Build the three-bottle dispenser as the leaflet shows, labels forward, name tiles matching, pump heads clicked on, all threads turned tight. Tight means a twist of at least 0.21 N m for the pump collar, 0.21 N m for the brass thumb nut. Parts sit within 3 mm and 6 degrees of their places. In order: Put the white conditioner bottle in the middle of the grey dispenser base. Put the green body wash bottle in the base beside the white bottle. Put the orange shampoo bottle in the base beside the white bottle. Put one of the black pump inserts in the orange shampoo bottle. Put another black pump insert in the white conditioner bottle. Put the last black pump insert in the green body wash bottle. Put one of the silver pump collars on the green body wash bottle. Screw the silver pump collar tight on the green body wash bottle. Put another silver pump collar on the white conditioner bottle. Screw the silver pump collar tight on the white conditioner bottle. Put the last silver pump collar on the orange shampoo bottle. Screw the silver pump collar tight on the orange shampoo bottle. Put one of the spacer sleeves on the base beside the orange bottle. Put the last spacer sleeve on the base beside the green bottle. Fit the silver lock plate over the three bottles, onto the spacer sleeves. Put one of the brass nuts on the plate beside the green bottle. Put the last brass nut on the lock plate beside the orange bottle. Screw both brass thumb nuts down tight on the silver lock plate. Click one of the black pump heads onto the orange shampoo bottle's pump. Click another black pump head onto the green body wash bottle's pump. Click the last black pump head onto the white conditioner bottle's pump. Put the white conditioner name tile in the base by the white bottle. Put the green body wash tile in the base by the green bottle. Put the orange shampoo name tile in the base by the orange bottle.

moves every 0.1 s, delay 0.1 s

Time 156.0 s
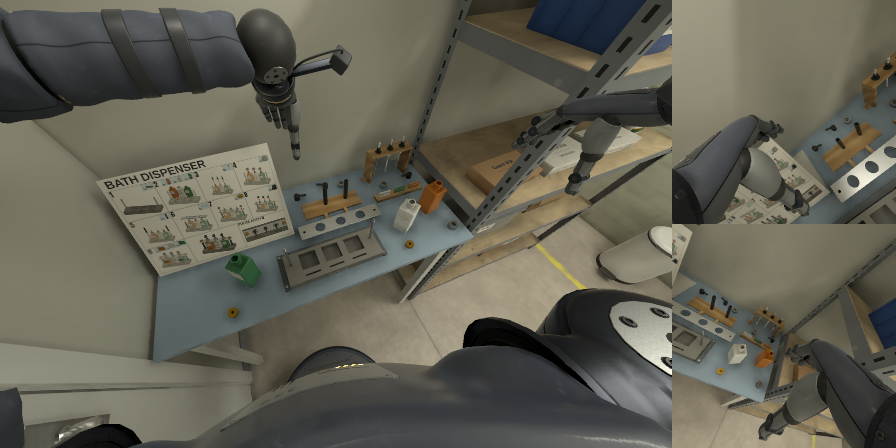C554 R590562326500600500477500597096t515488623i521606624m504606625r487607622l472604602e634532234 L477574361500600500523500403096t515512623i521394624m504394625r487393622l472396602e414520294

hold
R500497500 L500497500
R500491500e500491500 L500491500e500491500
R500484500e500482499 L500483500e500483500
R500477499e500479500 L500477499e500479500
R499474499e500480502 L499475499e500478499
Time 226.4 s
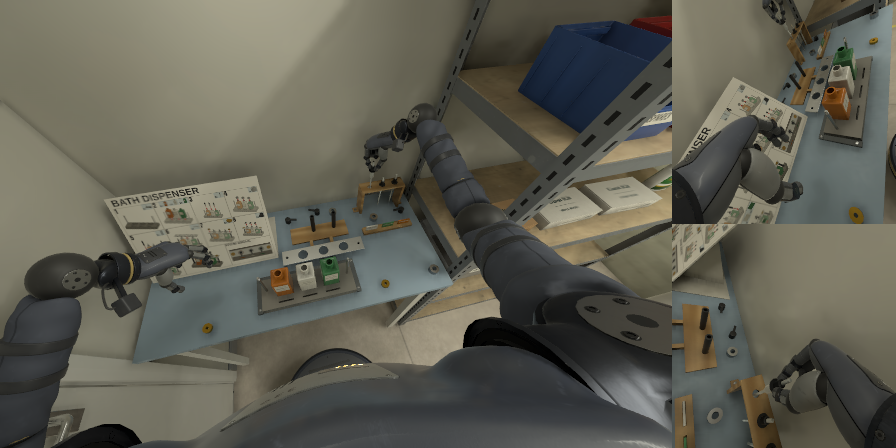C554 R533625401500600501415500552001t515535625i516558626m506544563r490541557l478540552e576594317 L414630304500600500448500415062t515492625i524415625m506415625r490460566l479461560e390609211

R477472472
R470484463
R467493460
R466498459
R466499459
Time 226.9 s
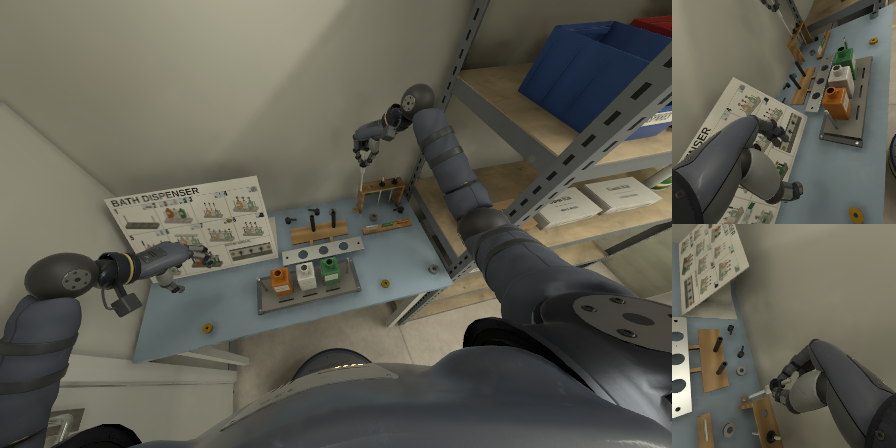C554 R521611386500600501415500552001t515535625i516558626m506545563r490543556l478541551e578597314 L414630304500600500448500415062t515492625i524415625m506415625r490460566l479461560e390609211

R466499460
R465499460
R466498459
R466498459
R466499459
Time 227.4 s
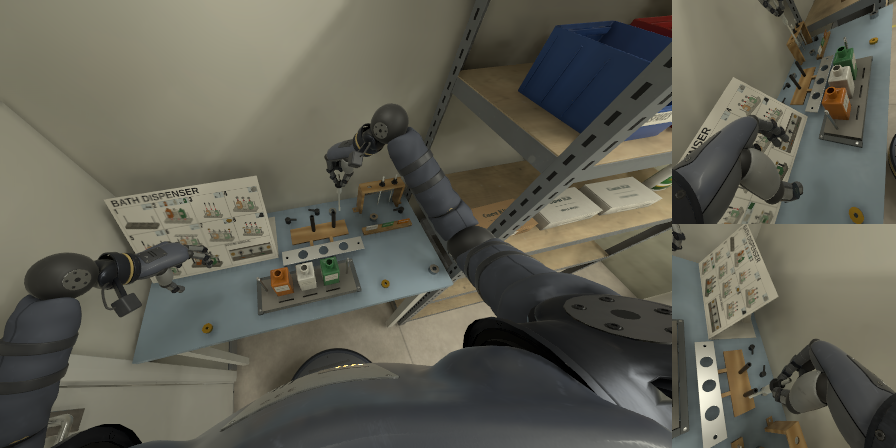C554 R502610363500600501415499552001t515535625i516558626m506545563r490543556l478541551e573605308 L414630304500600500448500415062t515492625i524415625m506415625r490460566l479461560e390609211

R466499459
R466498460
R466498460
R466498459
R466498459e481497505
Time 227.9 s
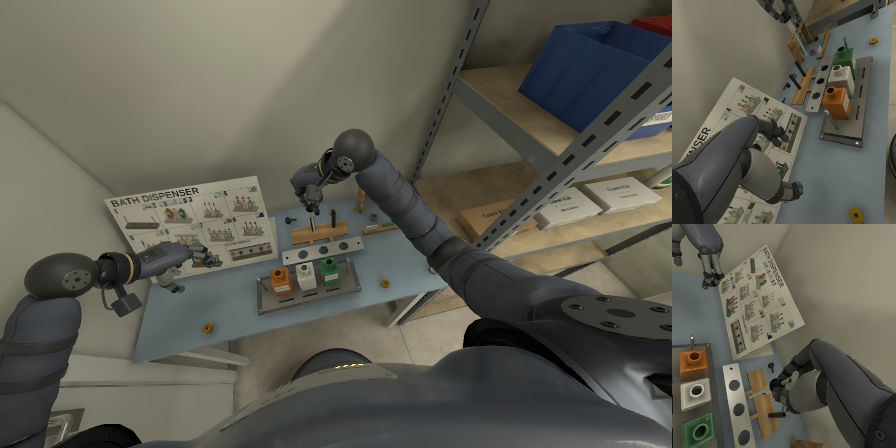C554 R483610340500600501415499552001t515535625i516558626m506545563r490543556l478541551e562610306 L414630304500600500448500415062t515492625i524415625m506415625r490460566l479461560e390609211

R466499460e488486515
R468500462e488481519
R472503465e487483516
R476507470e488486512
R484513480e494491507
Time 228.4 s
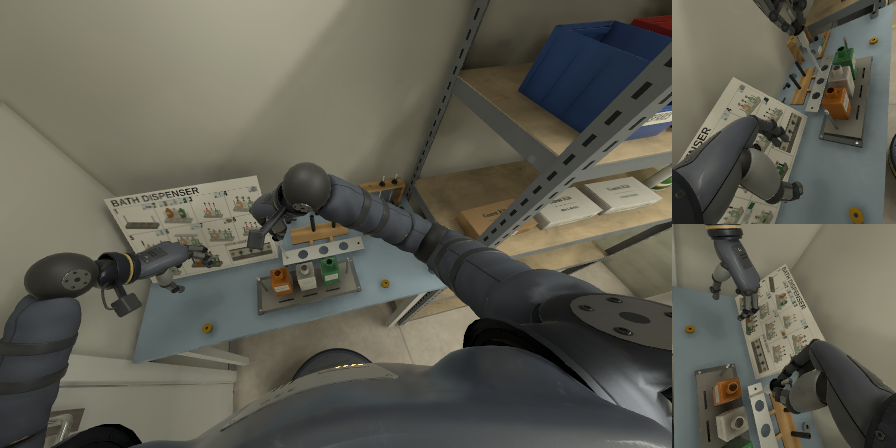C554 R465610319500600501415500552001t515535625i516558626m506545563r490543556l478541551e553604312 L414630304500600500448500415062t515492625i524415625m506415625r490460566l479461560e390609211

R492517489499500500500e500499501
R497512496
hold
hold
hold
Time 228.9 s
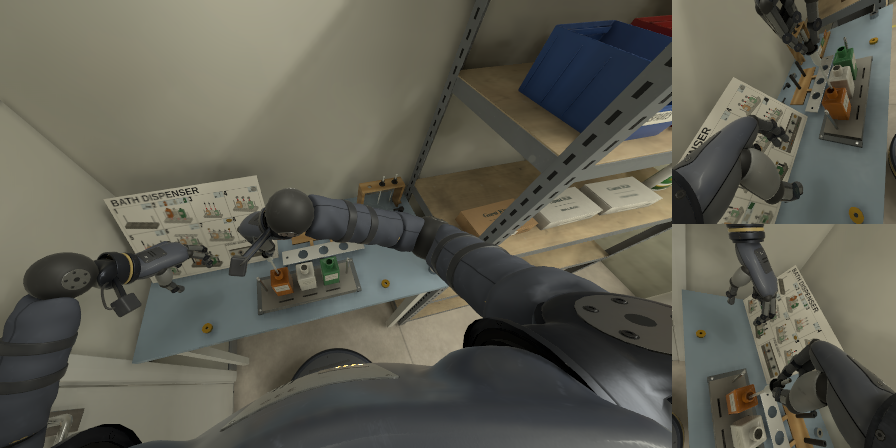C554 R460615313500600500415500552001t515535625i516558626m506545563r490543556l478541551e552603313 L414630304500600500448500415062t515492625i524415625m506415625r490460566l479461560e390609211

R500500499501500501500
R501502499502500502500
R501510500
R501519501501500501500
R501526500
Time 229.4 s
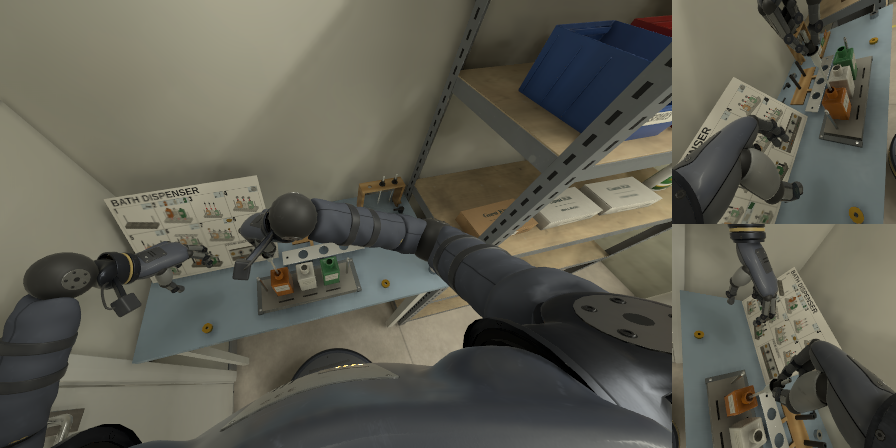C554 R460617313498600502415498552001t515535625i516558626m506545563r490543556l478541551e554604312 L414630304500600500448500415062t515492625i524415625m506415625r490460566l479461560e390609211

R500530500
R500532500
R501530500
R501524500
R500518500t503514495
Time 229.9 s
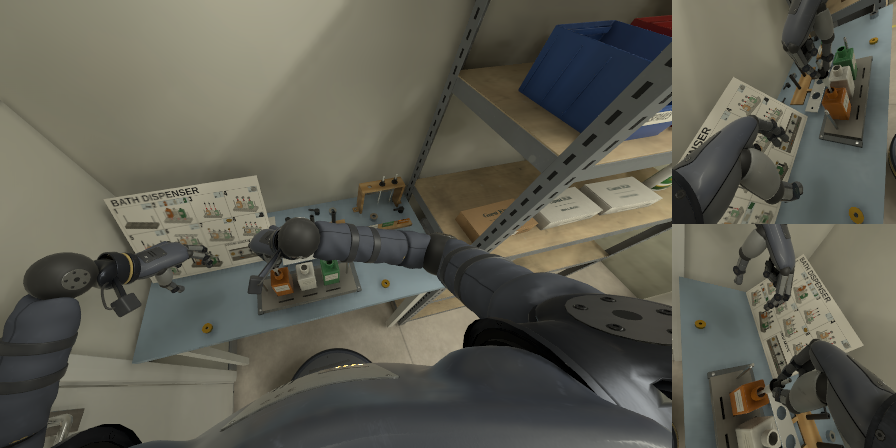C554 R460633313498600502415497552001t515535625i516558626m506545563r490543556l478541551e559610307 L414630304500600500448500415062t515492625i524415625m506415625r490460566l479461560e390609211

R500510500
hold
hold
hold
hold
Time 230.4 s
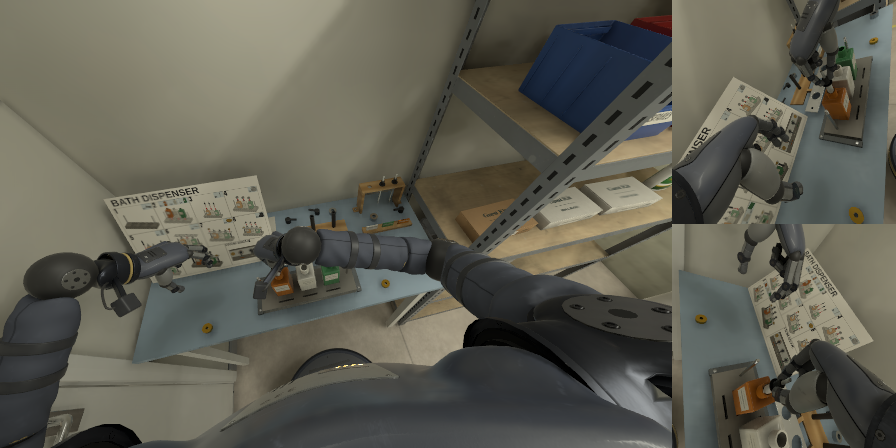C554 R460638313498600502415497552001t516535624i516558626m506545563r490543556l478541551e560611305 L414630304500600500448500415062t515492625i524415625m506415625r490460566l479461560e390609211

R500501500501500501500
R500504500
R501507500
R501508500
R500508499
R500507499
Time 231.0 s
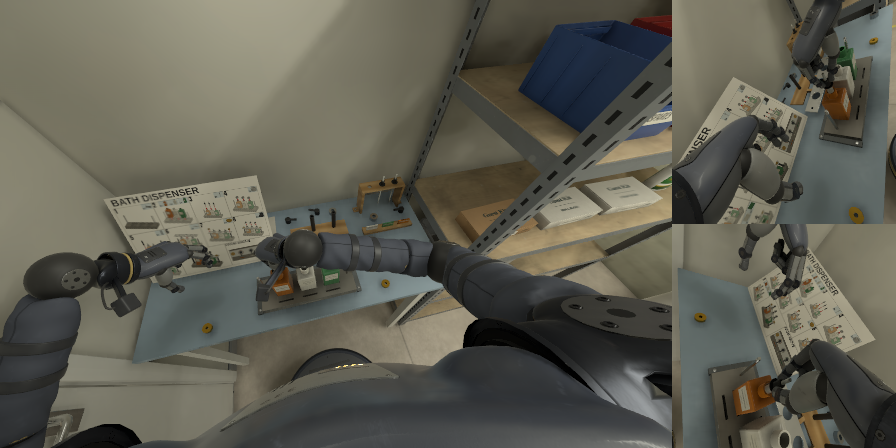C554 R460641313497600503415496552001t516535624i516558626m506545563r490543556l478541551e561612304 L414630304500600500448500415062t515492625i524415625m506415625r490460566l479461560e390609211

R500507500
R500508501
R500507500
R500504500
hold
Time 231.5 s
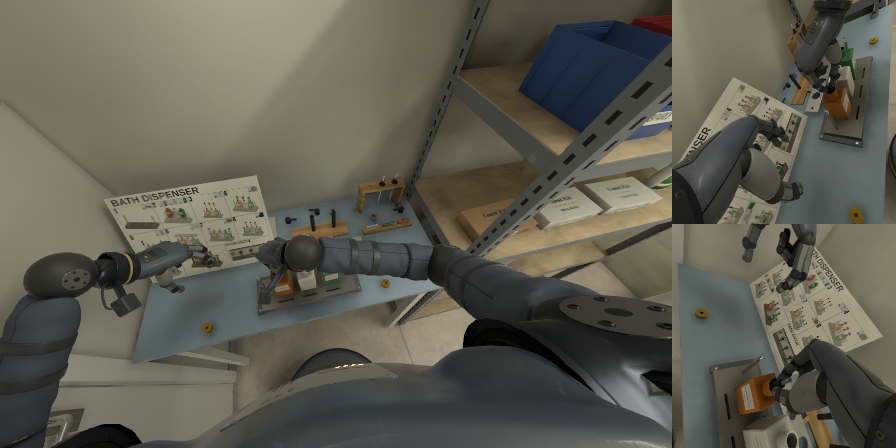C554 R460645313497600503415496552001t516535624i516558626m506545563r490543556l478541551e562613302 L414630304500600500448500415062t515492625i524415625m506415625r490460566l479461560e390609211

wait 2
Rt501507498i501493498
Rt499500500i500499500
Rt500498500i500501500
Rt500497500i500503500
Rt501497500i500504500
Rt500493500i499508500m500500502r500499502l500499501
Rt500495500i499506500m500497504r500497503l501498505
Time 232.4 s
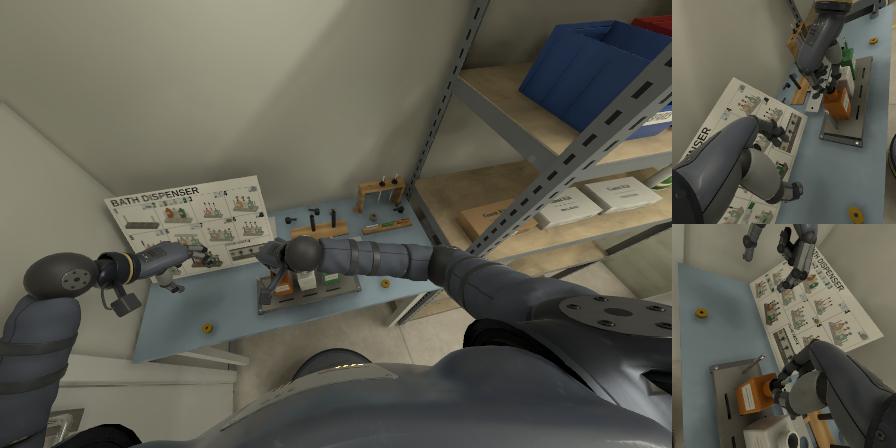C554 R460645313497600503415496552006t515532625i516561626m506545563r490543556l478541551e562614302 L414630304500600500448500415062t515492625i524415625m506415625r490460566l479461560e390609211

Rt499497500i499504499m500500505r500499505l500499504
Rm500498505r500499503l500499503
Rm500500506r500501505l500499505
R500492500i500499500m500500505r500499505l501499504
R500477500m500501505r500499505l501500504e497491510
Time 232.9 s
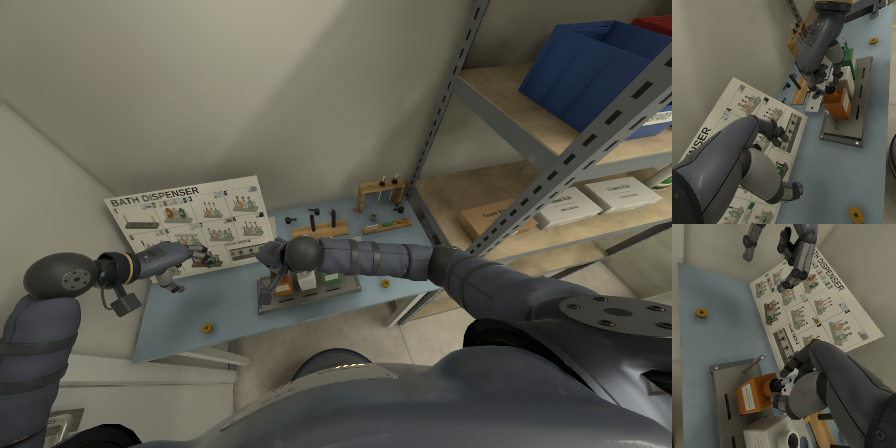C554 R460645313497600503415496552013t515527625i515567625m507543569r490541561l478539556e562614302 L414630304500600500448500415062t515492625i524415625m506415625r490460566l479461560e390609211

R506468505500503500500t500499500i500501500m500500502
R515469516500510500500i500501500m500500502
R525478527500515499500
R533488534499518499500
R536495538499519500500
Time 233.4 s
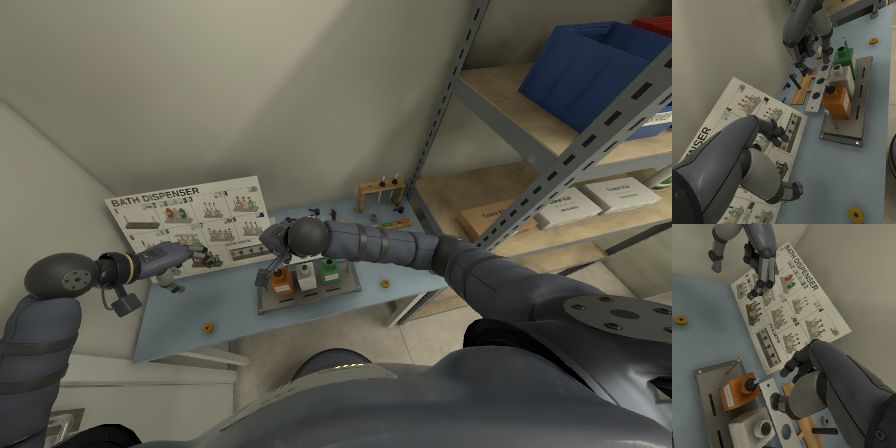C554 R467632320498600504423496563014t515526625i515568625m507543574r490540566l479539560e564609306 L414630304500600500448500415062t515492625i524415625m506415625r490460566l479461560e390609211

R537499539500519500500
R537500539500518499500
R536499538500518499500e520492501
R536499538500519499500e518492502
R536499539500519499500
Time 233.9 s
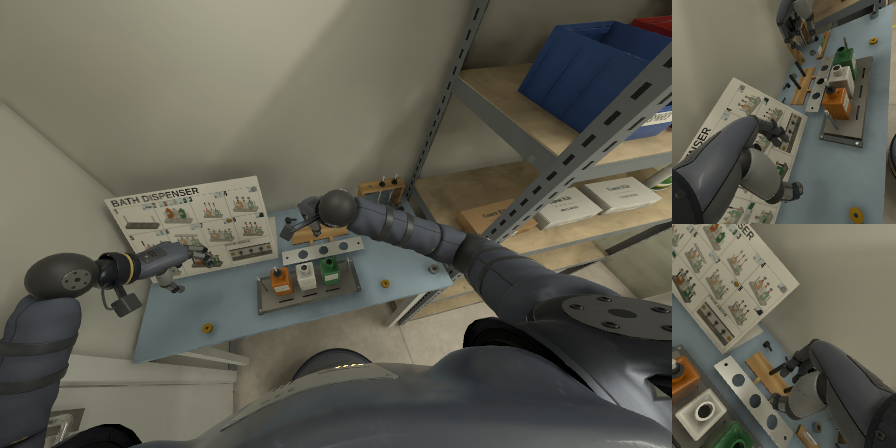C554 R487631341499600503449497586014t515526625i515568625m507543574r490540566l479539560e576607306 L414630304500600500448500415062t515492625i524415625m506415625r490460566l479461560e390609211

R537499539499519500500
R537499539500519500500
R537500539500519500500
R536499538500519500500
R536499538500518499500
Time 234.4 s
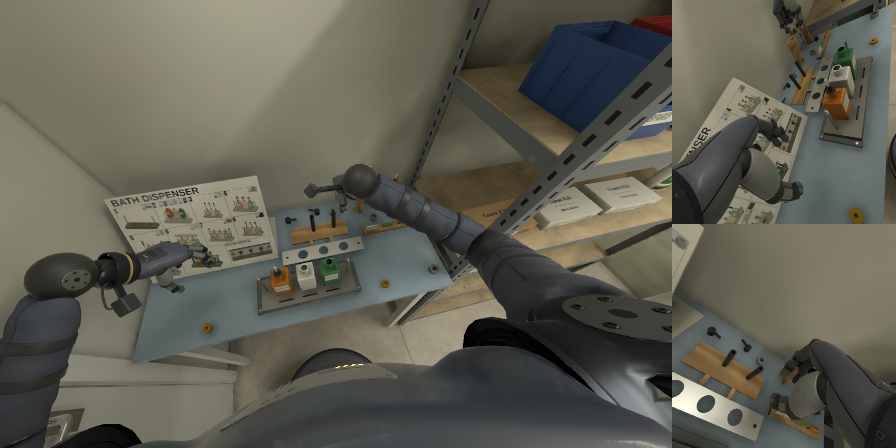C554 R507630362500600502484498599014t515526625i515568625m507543574r490540566l479539560e583603306 L414630304500600500448500415062t515492625i524415625m506415625r490460566l479461560e390609211

R536499539500518499500e503490507
R536499539500519500500
R537499539500519500500
R537500538500519500500
R536499538500518500500
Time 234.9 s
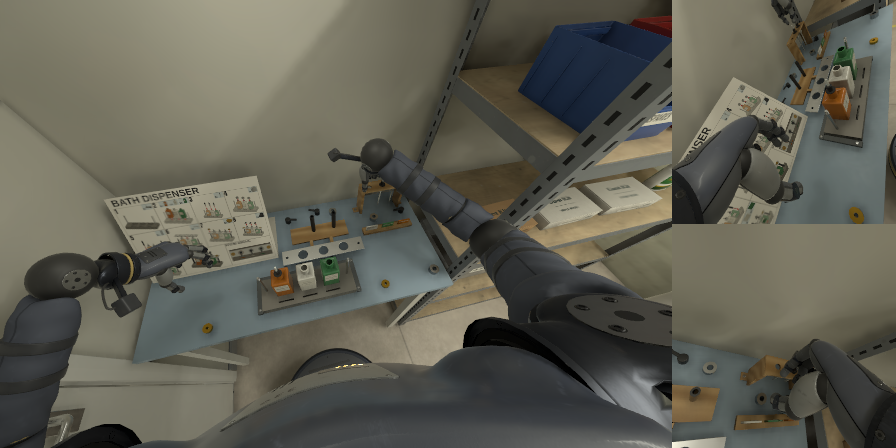C554 R527630384501600500520500598014t515526625i515568625m507543574r490540566l479539560e584599309 L414630304500600500448500415062t515492625i524415625m506415625r490460566l479461560e390609211

R533502535500517500500
R529506531501516500500
R521512523501513500500
R512518513500508500500
R505516505500504499500
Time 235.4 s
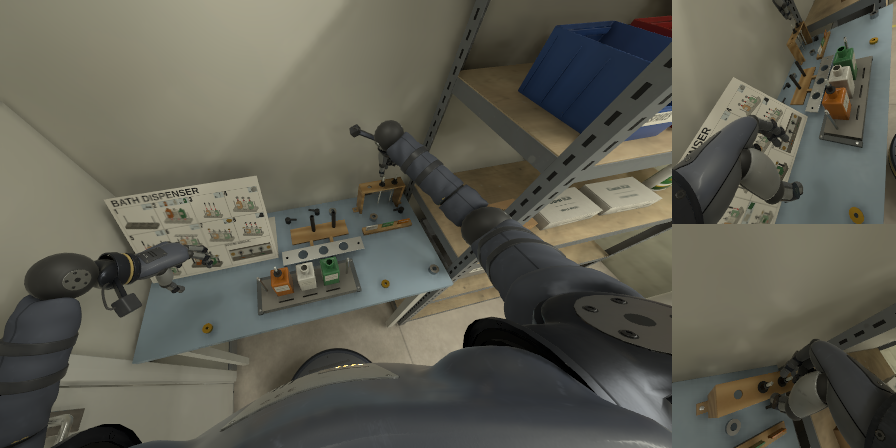C554 R544633402500600500549500587014t515526625i515568625m507543574r490540566l479539560e579596314 L414630304500600500448500415062t515492625i524415625m506415625r490460566l479461560e390609211

R501508501501502499500
hold
hold
hold
R500507500
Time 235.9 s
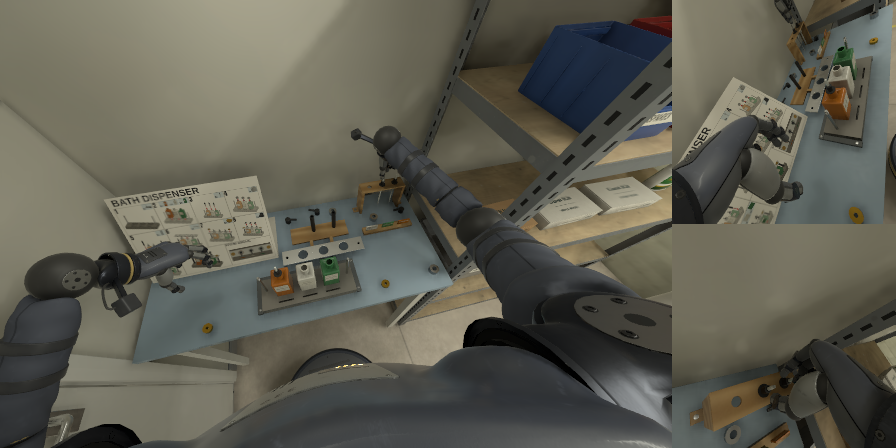C554 R546637403501600500552500585014t515526625i515568625m507543574r490540566l479539560e577597314 L414630304500600500448500415062t515492625i524415625m506415625r490460566l479461560e390609211

R501515500e501502498
R500520500
R501520500500500501500
R500517499
R500512499
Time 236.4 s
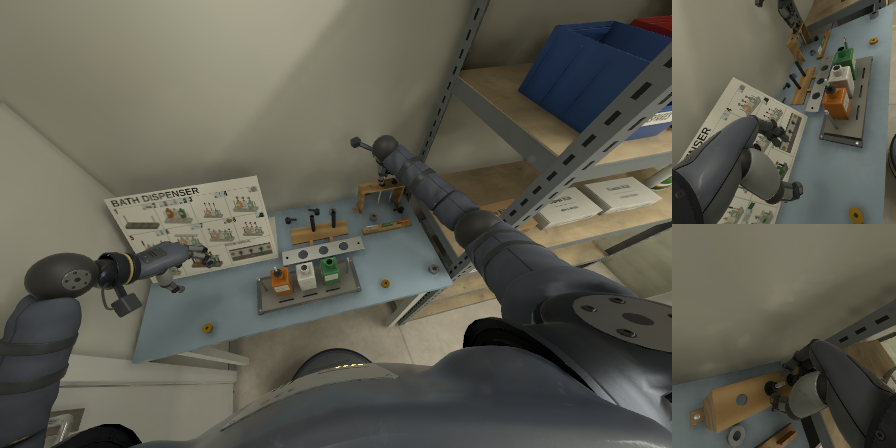C554 R546645403500600500552500585014t515526625i515568625m507543574r490540566l479539560e577598313 L414630304500600500448500415062t515492625i524415625m506415625r490460566l479461560e390609211

R500506500
hold
hold
Rt500505500i500496500
Rt500506500i500495500
Rt500506500i500495500
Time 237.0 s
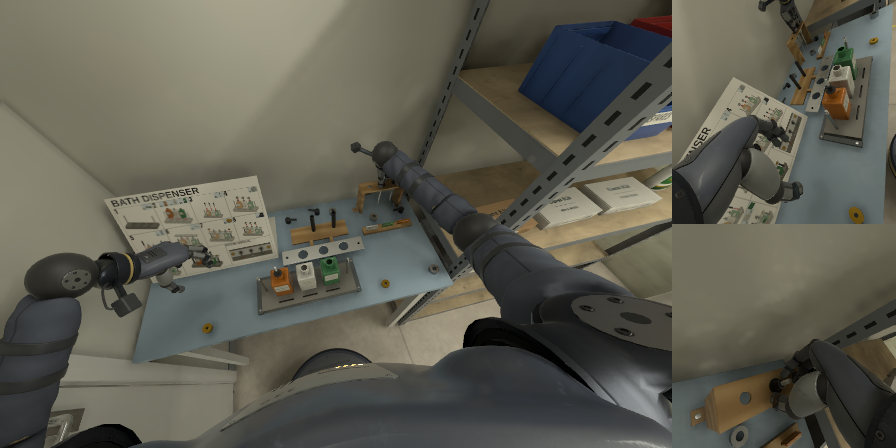C554 R546648403500600500552500585012t515528625i515566626m507543574r490540566l479539560e576599313 L414630304500600500448500415062t515492625i524415625m506415625r490460566l479461560e390609211

Rt500506500i500495500
Rt500505500i501495500
Rt500505500i501494500
Rt500502500i500498500
Rt501506498i501494498m500500499r500500499l500500499
Rt501510496i502490496m500500497r500500497l500500497
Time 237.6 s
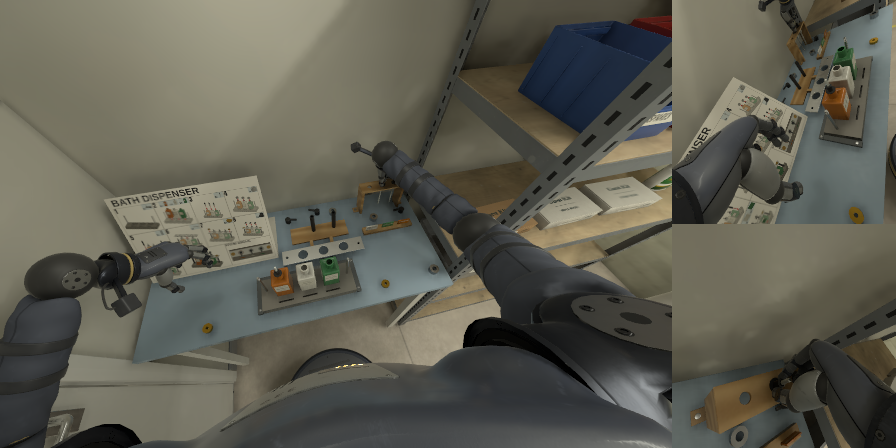C554 R546648403500600500552500585002t515534625i516560626m507543574r490540566l479539560e576599313 L414630304500600500448500415062t515492625i524415625m506415625r490460566l479461560e390609211

Rt501514495i502487495l501500497
Rm500500497r500500497
Rm500500497r500500497l501501497
Rm500500497
Rm500500497r500500497
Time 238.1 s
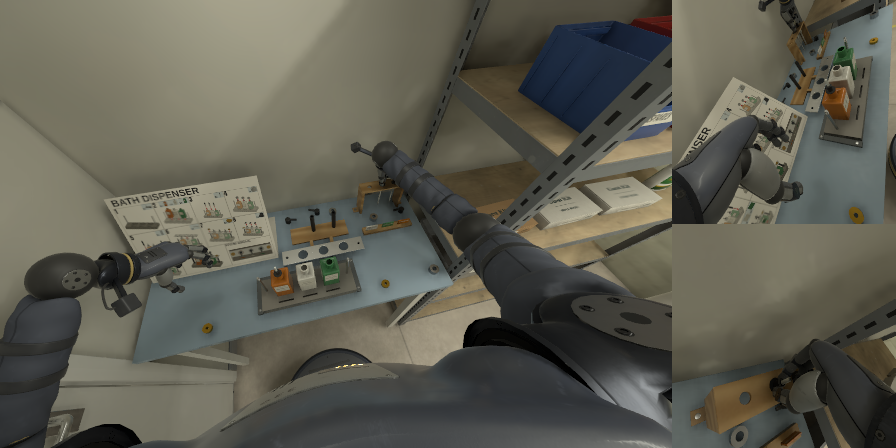C554 R546648403500600500552500585001t515536624i516559625m507544571r490540562l479539556e576599313 L414630304500600500448500415062t515492625i524415625m506415625r490460566l479461560e390609211

Rt502513496m500500497r500500497l500500498
hold
Rm500500497r500501497l500500498e494506497
Re486514493
R499500500m500500497l500501498e482516491
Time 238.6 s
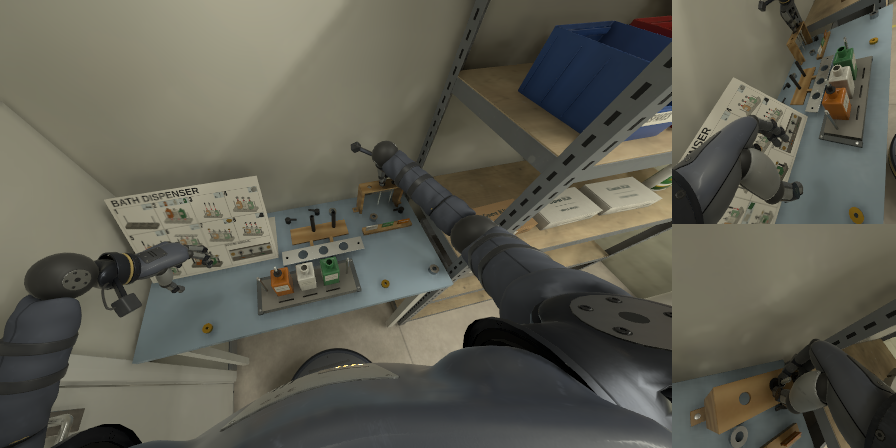C554 R546648403500600500552500585001t515536624i516559625m507544566r490540558l479540553e575600312 L414630304500600500448500415062t515492625i524415625m506415625r490460566l479461560e390609211

Re481515492
Rm500501498r499501499l500501499e480514492
Re478513491
Re476511492
Rr500502499l500501500e476510492
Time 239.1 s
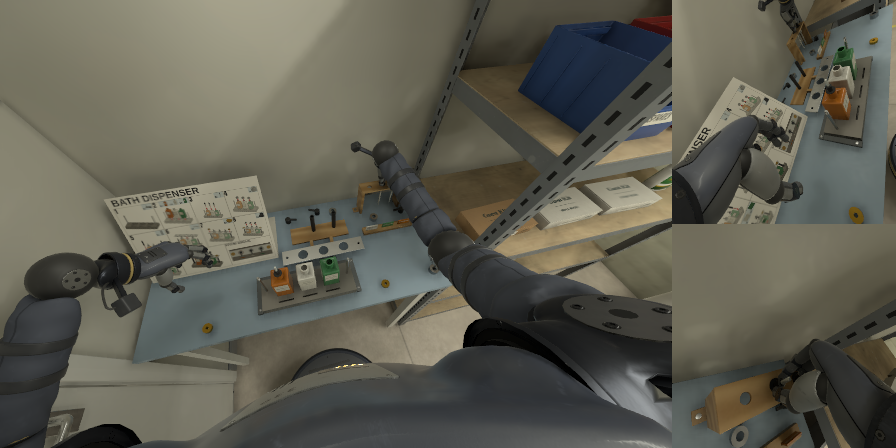C554 R546648403499600500552500585001t515536624i516559625m507545563r490542556l478541551e564608308 L414630304500600500448500415062t515492625i524415625m506415625r490460566l479461560e390609211

Re475508493
Re480505494
R500500499 L500500500
hold
R501500500
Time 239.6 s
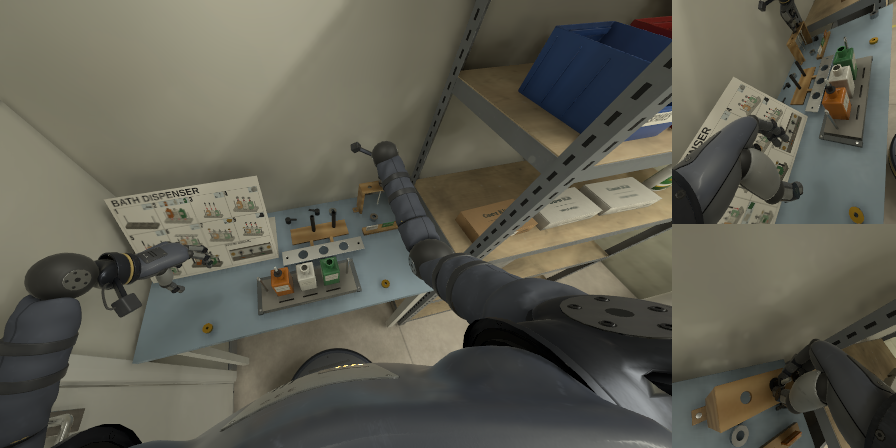C554 R546648403500600500552500585001t515536624i516559625m507545563r490543555l478542551e554612304 L414630304500600500448500415062t515492625i524415625m506415625r490460566l479461560e390609211

hold
hold
R500490500e504498503
R500474500e512493508
R500460500e517488512
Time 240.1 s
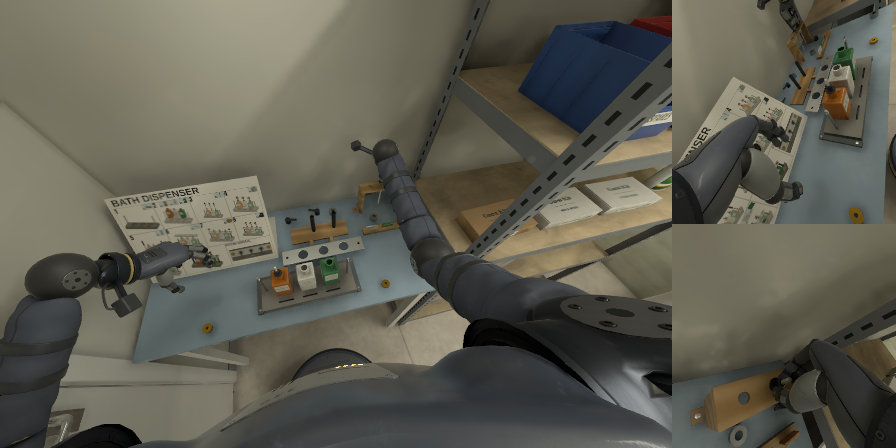C554 R546645403500600500552500585001t515536624i516559625m507545563r490543556l478542551e555611305 L414630304500600500448500415062t515492625i524415625m506415625r490460566l479461560e390609211

R500452500e512486514
R500448500e505485515
R499446499499498500500
R490454488499494500500
R478469472500489500500
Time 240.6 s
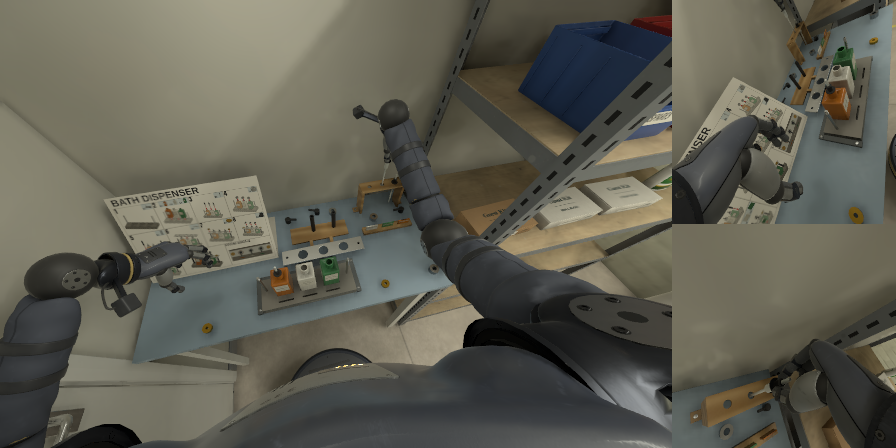C554 R545617402500600500550500586001t515536624i516559625m507545563r490543556l478542551e560604312 L414630304500600500448500415062t515492625i524415625m506415625r490460566l479461560e390609211

R470484461500486500500
R467493456499485500500
R466497455499485500500
R465499456499485500500
R465500456499485500500e503510487
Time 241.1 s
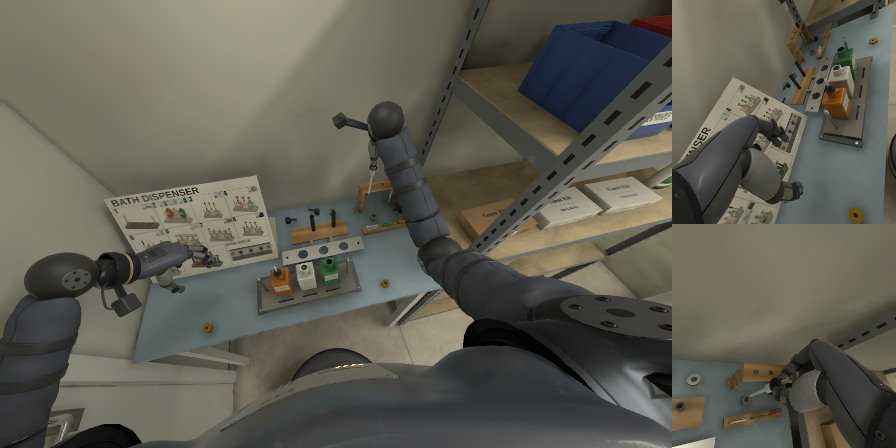C554 R528610381500600501526499597001t515536624i516559625m507545563r490543556l478542551e559611306 L414630304500600500448500415062t515492625i524415625m506415625r490460566l479461560e390609211

R465500456499485500500e508507491
R466499456499485500500e501508491
R466499455499485500500e500505493
R465499456499485501500e500503496
R465499456499485501500e496503497
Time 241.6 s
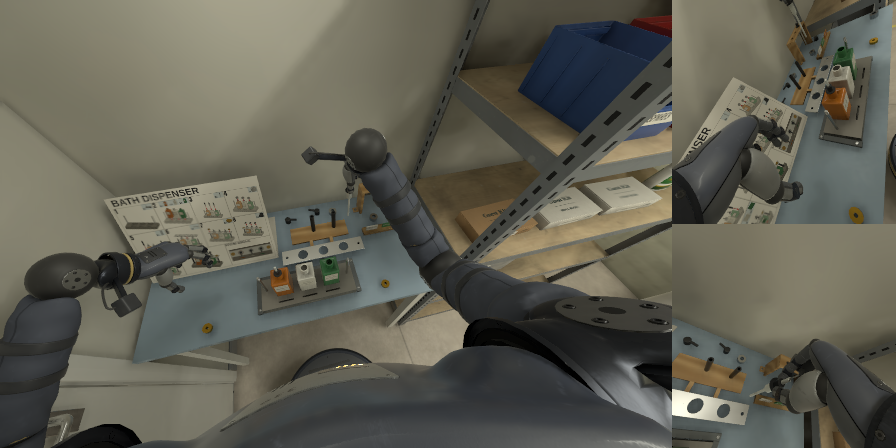C554 R509610356501600501498499600001t515536624i516559625m507545563r490543556l478542551e560615300 L414630304500600500448500415062t515492625i524415625m506415625r490460566l479461560e390609211

R465499455499485500500e496500501
R464498456499485500500e501492510
R465499456499485501500e503485518
R467500456499485501500e500483519
R469502459499486500500e491490512
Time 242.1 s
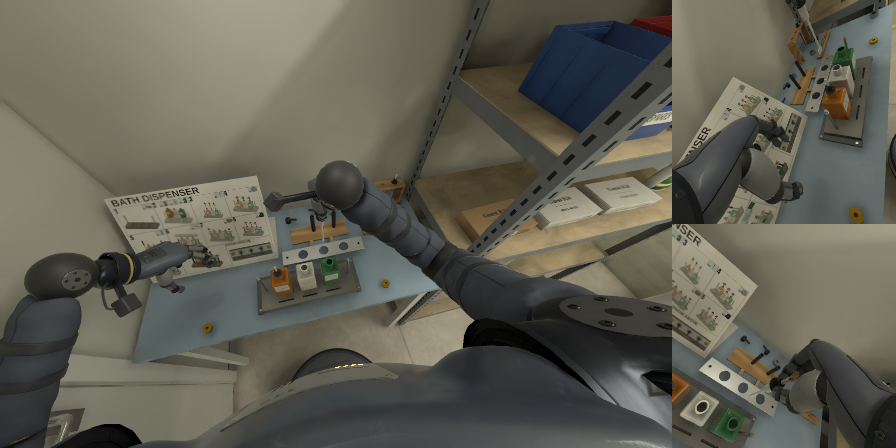C554 R491609332501600501470499595001t515536624i516559625m507545563r490543556l478542551e560612304 L414630304500600500448500415062t515492625i524415625m506415625r490460566l479461560e390609211

R471505464499488500500e486496504
R477511472499490501500e494497503
R487516483499493501500e505499501
R495515493499496501500
R499507498
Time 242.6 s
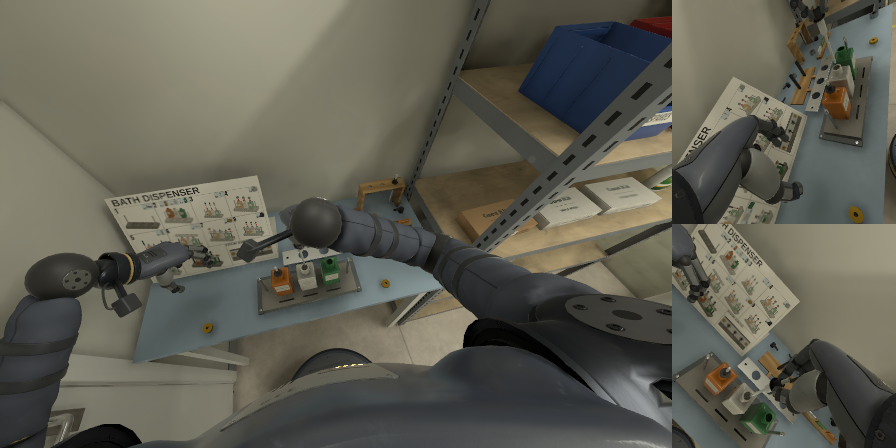C554 R479614317501600500453500588001t515536624i516559625m507545563r490543556l478542551e557609308 L414630304500600500448500415062t515492625i524415625m506415625r490460566l479461560e390609211

hold
hold
hold
R500500500
hold
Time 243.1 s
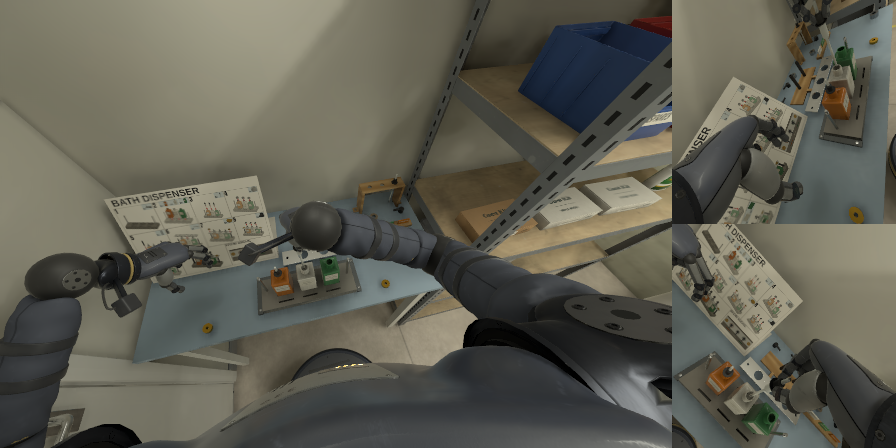C554 R479615317500600500452500588001t515536624i516559625m507545563r490543556l478542551e558610307 L414630304500600500448500415062t515492625i524415625m506415625r490460566l479461560e390609211

R501501500501500500500
R501503500502500500500
R500511500
R500519500
R501527500
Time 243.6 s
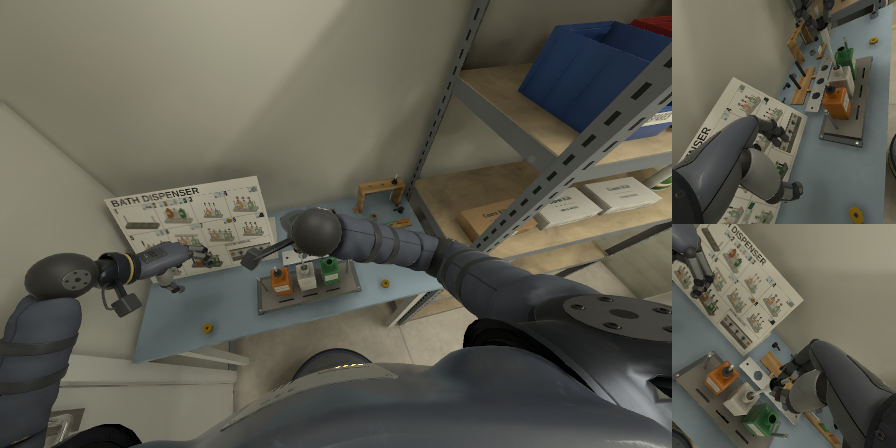C554 R479618317500600501452499588001t515536624i516559625m507545563r490543556l478542551e559610306 L414630304500600500448500415062t515492625i524415625m506415625r490460566l479461560e390609211

R501531500
R501532500
R500530500
R500524500
R500517500e508502496
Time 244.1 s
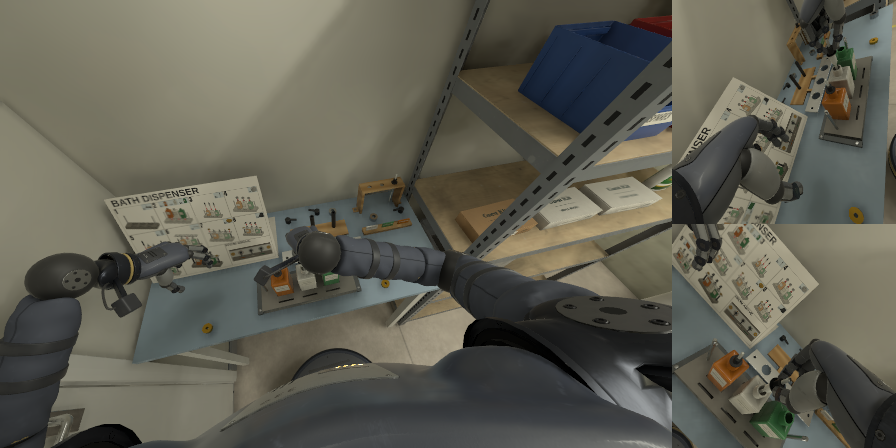C554 R479635317500600501452499588001t515536624i516559625m507545563r490543556l478542551e566615299 L414630304500600500448500415062t515492625i524415625m506415625r490460566l479461560e390609211

R500509499
R500503500
hold
hold
R501500500501500501500
R501501500
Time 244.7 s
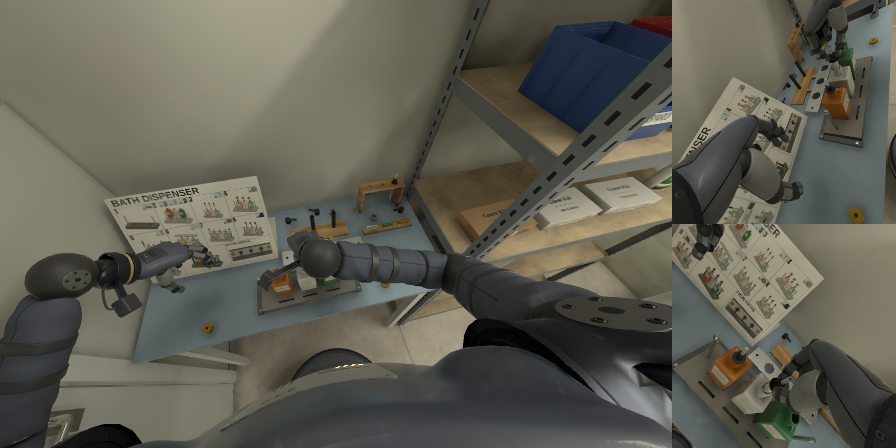C554 R479638317500600501452499588001t515536624i516559625m507545563r490543556l478542551e568616298 L414630304500600500448500415062t515492625i524415625m506415625r490460566l479461560e390609211

R500504500501500500500
R500506500
R500507500
R500508500
R500508500
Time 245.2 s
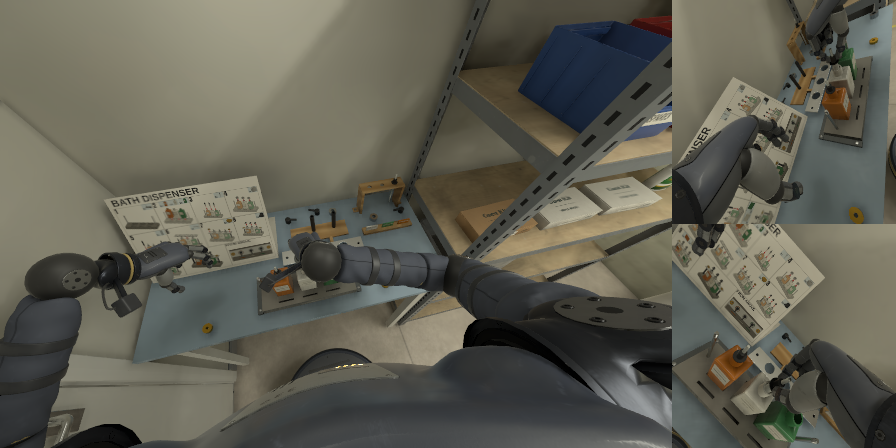C554 R479641317499600503452497588001t515536624i516559625m507545563r490543556l478542551e569616297 L414630304500600500448500415062t515492625i524415625m506415625r490460566l479461560e390609211

R501508499
R501508499
R500507500
R500504500
hold
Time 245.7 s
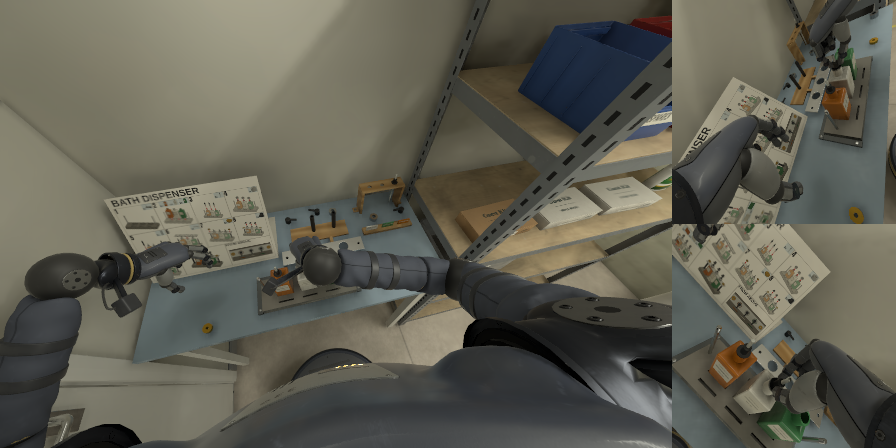C554 R479645317499600503452497588001t515536624i516559625m507545563r490543556l478542551e570617296 L414630304500600500448500415062t515492625i524415625m506415625r490460566l479461560e390609211

hold
hold
Rt501507498i501494498
Rt501500500i500499500
Rt500498500i500501500
Rt500497500i500502500
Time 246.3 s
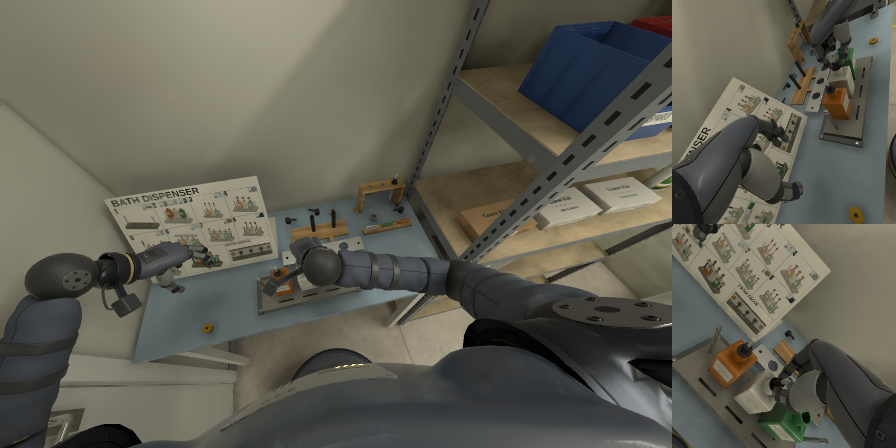C554 R479645317499600503452497588002t516535625i516560626m507545563r490543556l478542551e570617295 L414630304500600500448500415062t515492625i524415625m506415625r490460566l479461560e390609211

Rt500497500i500504500
Rt500494500i500506500m500500502r500499502l500499501
Rm500497504r500496504l501498505
Rm499499507r500499505l500499503
Rm499500506r500499503l501498505
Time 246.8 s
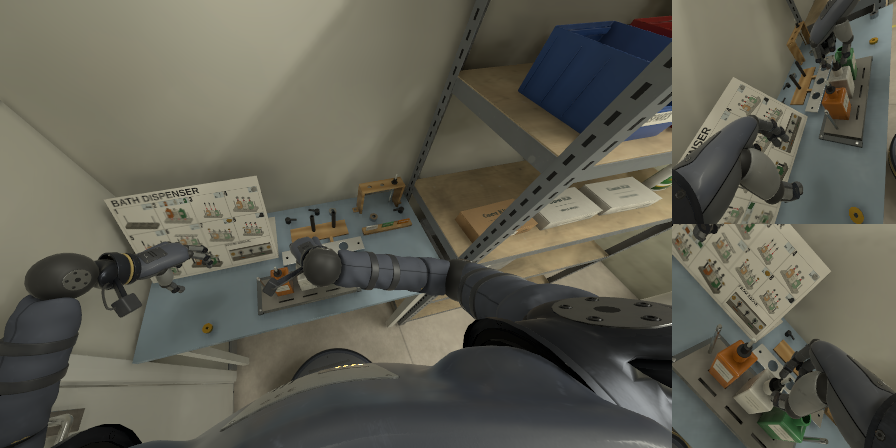C554 R479645317499600503452497588011t515528625i516566625m507543566r490541558l478541554e570617295 L414630304500600500448500415062t515492625i524415625m506415625r490460566l479461560e390609211

Rm499501506r500501505l501499504
R500492500m500500505
R500476500i499499500l501499502
R506467507500502500500t499498500i499501500r500500502l500500502e495492513
R516470519500507500500t500498500e503489514
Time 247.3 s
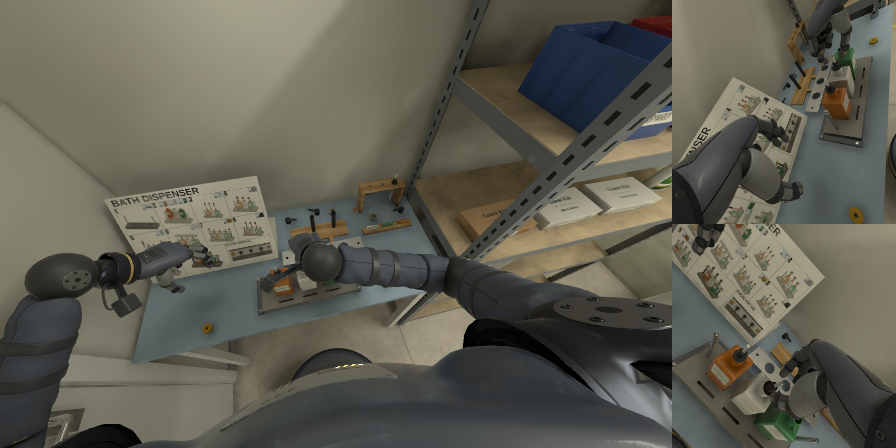C554 R479639317499600503453497588012t515527625i515567626m506543574r490541564l479539558e569616297 L414630304500600500448500415062t515492625i524415625m506415625r490460566l479461560e390609211

R527479531499512500500e512489510
R534489538499513500500r500499501e520490506
R537496541500513499500e524490503
R538498542500514500500e524489502
R537499542500514500500
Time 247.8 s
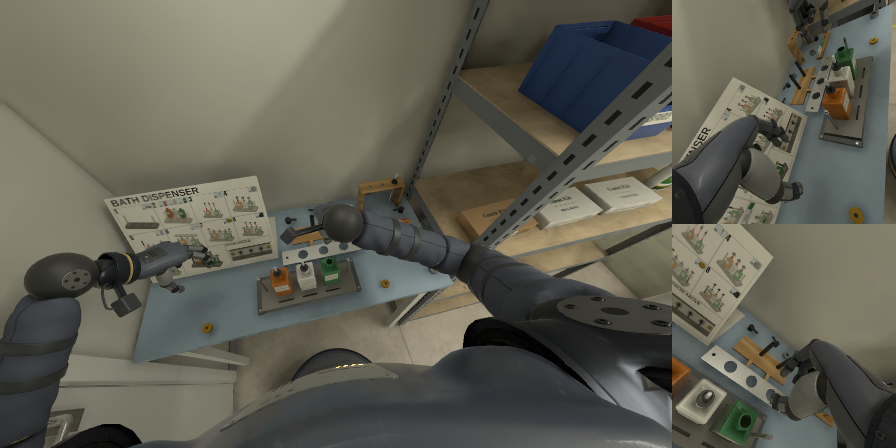C554 R496631336500600502474498596015t515526625i515568626m506543574r490540566l479539560e577611301 L414630304500600500448500415062t515492625i524415625m506415625r490460566l479461560e390609211

R537500542500514500500
R537499542500514500500
R537499541500513500500
R537499541500513500500
R537499542500514500500e509489505
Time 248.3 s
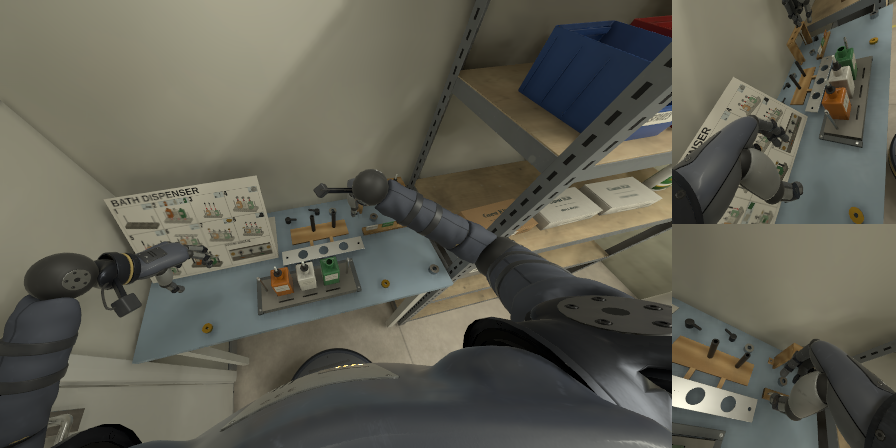C554 R516630359500600501500499600015t515526625i515568626m506543574r490540566l479539560e587605302 L414630304500600500448500415062t515492625i524415625m506415625r490460566l479461560e390609211

R537499542500514500500e507488507
R536499542500514500500
R537499542500514500500
R537499542500513500500
R537499541501513500500
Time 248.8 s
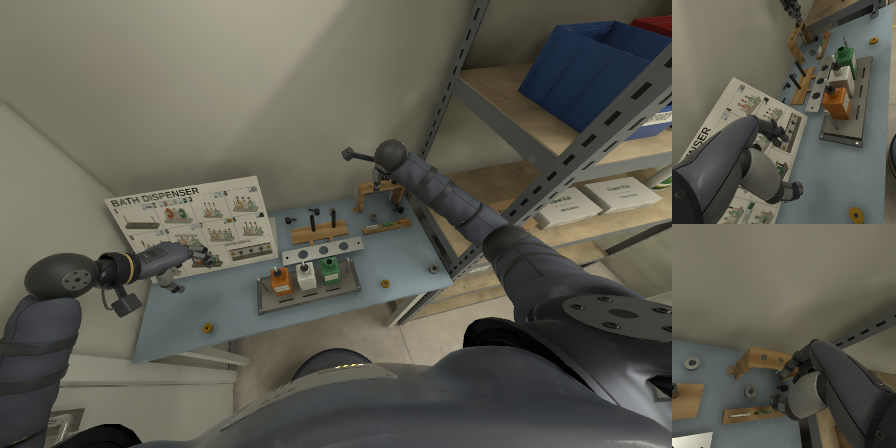C554 R537630383500600500526500597015t515526625i515568626m506543574r490540566l479539560e590600305 L414630304500600500448500415062t515492625i524415625m506415625r490460566l479461560e390609211

R536500541501514500500
R534502539500513500500
R530506534500511500500
R522511526501509499500
R512518515501507499500
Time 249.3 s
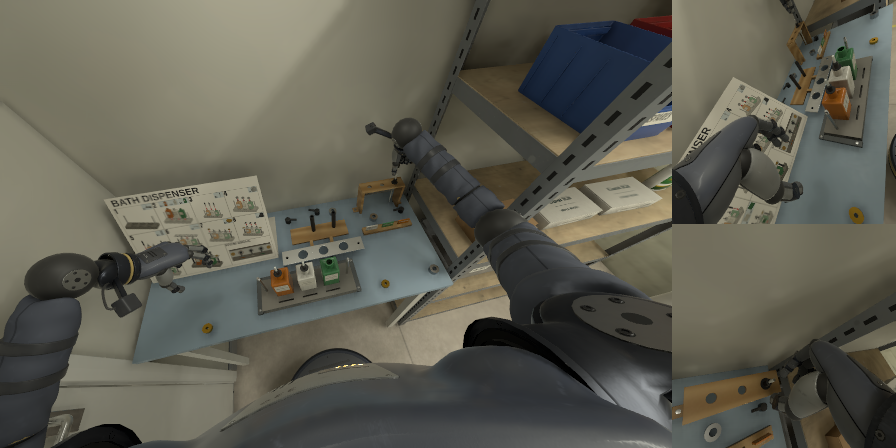C554 R556632403499600499548501588015t515526625i515568626m506543574r490540566l479539560e586595312 L414630304500600500448500415062t515492625i524415625m506415625r490460566l479461560e390609211

R505517506
hold
hold
hold
R500501500500501500500
